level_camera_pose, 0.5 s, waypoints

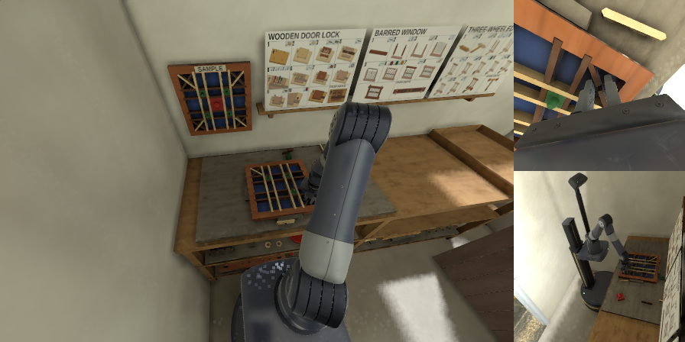R 257 724 461, 1 100 1, 81 0 -59, 20. Base. Head -8 48. Camera 769, 0 74 67, 100 0 0
R564681365501600501581500441020 B500500500 E500500

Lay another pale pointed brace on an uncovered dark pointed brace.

R556669357501600501564500423020
